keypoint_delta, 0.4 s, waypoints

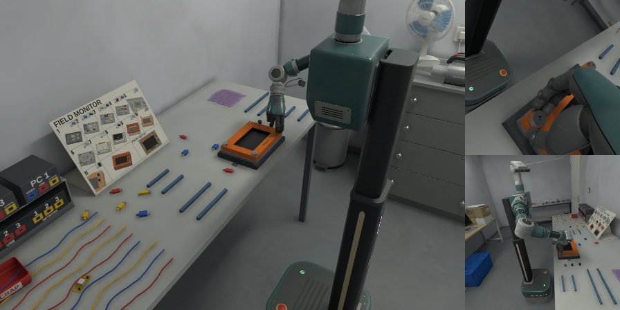R 186 847 1437, 1 100 0, -12 0 -99, 23, tips 15 28 124, 24 66 125, 7 66 125, -9 40 62, -22 39 57. Base. Camera 1715, -1 57 82, 100 2 0

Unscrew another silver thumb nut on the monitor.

R502499500517499479479499520t500507500i500497500m500496500r500500505l501500502 B500500500
